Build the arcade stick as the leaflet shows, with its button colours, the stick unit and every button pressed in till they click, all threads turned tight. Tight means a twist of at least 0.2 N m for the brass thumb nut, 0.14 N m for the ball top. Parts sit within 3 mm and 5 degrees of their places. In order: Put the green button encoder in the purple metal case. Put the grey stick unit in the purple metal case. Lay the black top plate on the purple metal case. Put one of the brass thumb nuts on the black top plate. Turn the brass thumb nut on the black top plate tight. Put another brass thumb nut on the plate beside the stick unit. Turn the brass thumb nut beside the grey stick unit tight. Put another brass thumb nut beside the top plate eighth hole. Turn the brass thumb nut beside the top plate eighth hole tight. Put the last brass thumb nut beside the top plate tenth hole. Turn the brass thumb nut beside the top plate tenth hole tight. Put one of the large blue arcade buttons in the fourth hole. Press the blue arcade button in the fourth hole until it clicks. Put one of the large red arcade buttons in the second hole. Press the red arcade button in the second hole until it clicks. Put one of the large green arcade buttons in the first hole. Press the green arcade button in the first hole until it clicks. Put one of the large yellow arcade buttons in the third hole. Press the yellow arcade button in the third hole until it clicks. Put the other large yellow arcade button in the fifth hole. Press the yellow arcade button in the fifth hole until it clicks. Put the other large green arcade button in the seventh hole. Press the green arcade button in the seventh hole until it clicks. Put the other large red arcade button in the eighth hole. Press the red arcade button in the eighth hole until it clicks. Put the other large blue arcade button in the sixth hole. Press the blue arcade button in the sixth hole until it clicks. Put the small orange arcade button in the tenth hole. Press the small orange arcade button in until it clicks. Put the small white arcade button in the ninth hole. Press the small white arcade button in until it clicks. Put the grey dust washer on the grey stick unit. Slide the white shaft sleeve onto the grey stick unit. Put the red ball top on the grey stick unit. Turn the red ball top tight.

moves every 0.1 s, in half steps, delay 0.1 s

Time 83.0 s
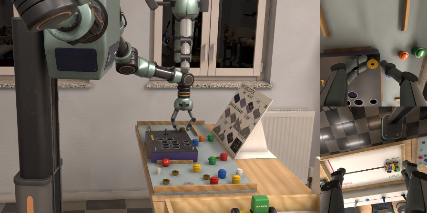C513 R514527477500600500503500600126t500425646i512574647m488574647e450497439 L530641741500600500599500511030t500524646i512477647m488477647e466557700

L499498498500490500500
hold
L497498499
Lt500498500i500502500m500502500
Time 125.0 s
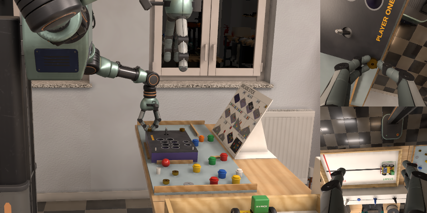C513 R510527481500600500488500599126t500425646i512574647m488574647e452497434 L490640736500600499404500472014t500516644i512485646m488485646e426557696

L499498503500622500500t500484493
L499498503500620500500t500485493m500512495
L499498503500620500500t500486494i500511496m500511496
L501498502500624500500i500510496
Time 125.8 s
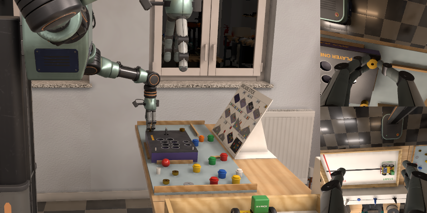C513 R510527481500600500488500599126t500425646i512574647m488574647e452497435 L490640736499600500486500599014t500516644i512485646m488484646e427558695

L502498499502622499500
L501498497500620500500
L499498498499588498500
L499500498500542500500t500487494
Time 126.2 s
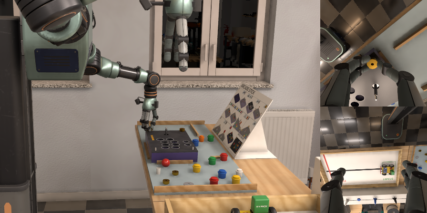C513 R510527481500600500488500599126t500425646i512574647m488574647e452497435 L491640736500600500565500576014t500516645i512485646m488484646e427558695

Lt500487495i500510496m500511496
Lt500492497i500507498m500507497
Lt500493497i500506498
L497498499499496498500t500496499i500503499m500503499
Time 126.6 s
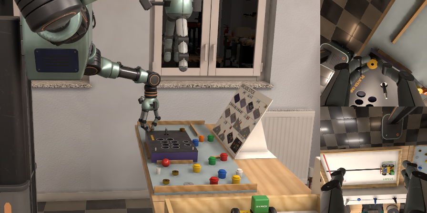C513 R510527481500600500488500599126t500425646i512574647m488574647e452497435 L491640736499600500578500563015t500516645i512485646m488484646e427558695

L497498499499494498500t500500499i500499500m500500501
L500498500500492500500t500501500i500498500m500498500
L499498498500488500500t500502500i500497500m500497500
L497498499500458500500t500503500i500496500m500496500
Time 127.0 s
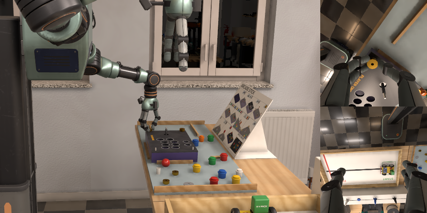C513 R510527481500600500488500599126t500425646i512574647m488574647e452497435 L491640736500600500575500566018t500518645i512483646m488482647e427558695

L497498499500416500500t500505500i500495500m500495500
L496498502500390500500t500505500i500495500
L496498500500380500500i500497500m500498500
L496498500500378500500
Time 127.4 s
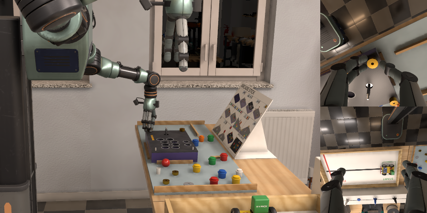C513 R510527481500600500488500599126t500425646i512574647m488574647e452497435 L491640736500600500525500597028t500523645i512478646m488477647e427558695

L496498500500378500500
L496498500500376500500
L496498497500378500500
L496498497500378500500
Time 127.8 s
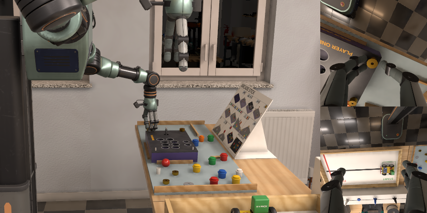C513 R510527481500600500488500599126t500425646i512574647m488574647e452497434 L490640737500600500444500583030t500524645i512477646m488477647e427558695

L496498497500376500500
L496498497500376500500
L498498496500378500500
L498498496500378500500
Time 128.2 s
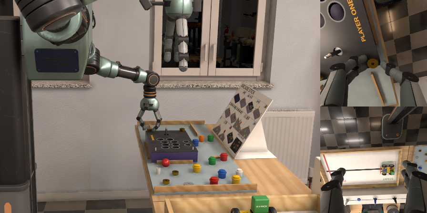C513 R510527481500600500488500599126t500425646i512574647m488574647e452497434 L490640736500600500401500511030t500524645i512477646m488477647e426557696

L498498496500380500500
L498498496500378500500
L499498498500378500500
L501498497500378500500
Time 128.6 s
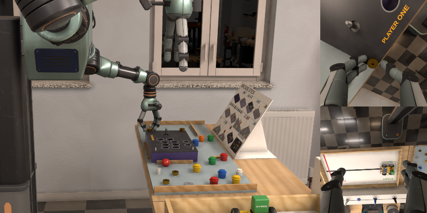C513 R510527481500600500488500599126t500425646i512574647m488574647e452497434 L490640736500600500426500433030t500524645i512477646m488477647e426557696

L502498499500378500500
L502498499500380500500
L500498500500378500500
L499498498500376500500
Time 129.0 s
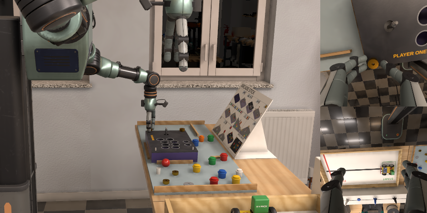C513 R510527481500600500488500599126t500425646i512574647m488574647e452497435 L491640735500600499502499400030t500524645i512477646m488477647e427558695

L498498501500380500500
L498498501500380500500
L500498500500378500500
L500498500501378502500
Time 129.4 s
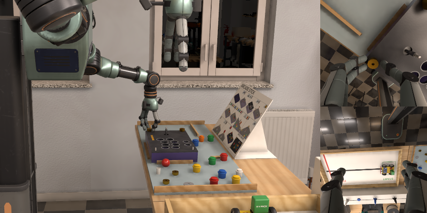C513 R510527481500600500488500599126t500425646i512574647m488574647e452497435 L491640736500600499577499436030t500524645i512477646m488477647e427558695

L498500501501378502500
L498500501500378500500
L498498501500400500500
L498496501500444500500
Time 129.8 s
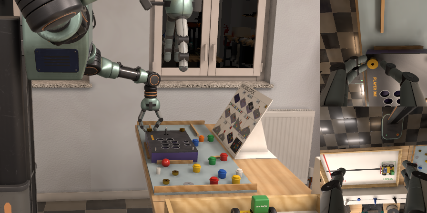C513 R511527481500600500488500599126t500425646i512574647m488574647e452497435 L491641736500600499599500515030t500524645i512477646m488477647e427558695

hold
hold
hold
L497498499500504500500t500496500i500504500m500505500
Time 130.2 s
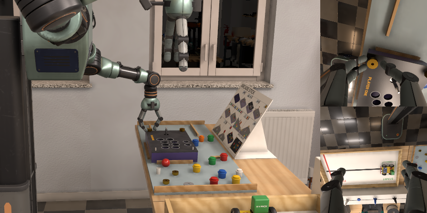C513 R510527481500600500488500599126t500425646i512574647m488574647e452497434 L491640736500600499595500530030t500524645i512477646m488477647e427558695

L497498499500508500500
L497498499500510500500i500504500m500505500
L499498498500518500500t500496500i500504500m500504500
L499498498500554500500t500501500i500499500m500501500
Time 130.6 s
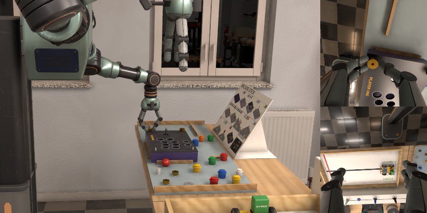C513 R510527481500600500488500599126t500425646i512574647m488574647e452497434 L491640736500600499597500525022t500520645i512481646m488482647e427558695

L499498498500594500500t500491497i500506498m500508497
L499500498500614500500t500480491i500515494m500516493
L499500498500620500500t500470484i500524490m500524489
L497498499500622500500t500474486i500520492
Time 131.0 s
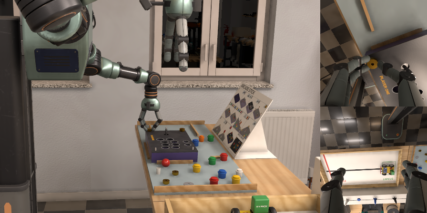C513 R510527481500600500488500599126t500425646i512574647m488574647e452497434 L491641736499600500592501461014t500516644i512485645m488485646e428558695

L496498500500622500500t500473485i500521491m500524489
L496498500500624500500t500474485i500520491m500523489
L496498500500622500500t500474486i500519492m500522490
L496498502500620500500t500475486i500518492m500521490
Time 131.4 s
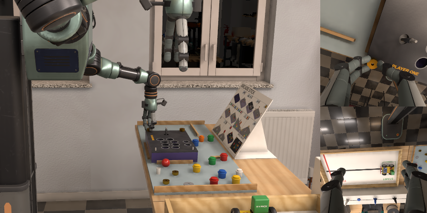C513 R510527481500600500488500599126t500425646i512574647m488574647e452497434 L491641735499600500531501405013t500515644i512486645m488485645e427558695

L496498502500622500500
L496498502499622498500
L497498504499620498500t500476487i500517492m500521491
L497498504500622500500
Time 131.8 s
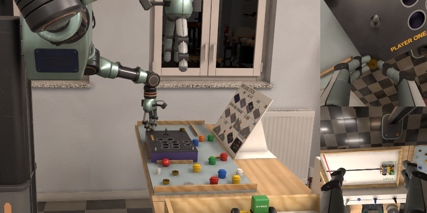C513 R510527481500600500488500599126t500425646i512574647m488574647e452497434 L490641735500600501449501414013t500515644i512486645m488485645e426558695

L497498504500622500500
L499498503500622500500
L499498503500620500500
L499498503500622500500
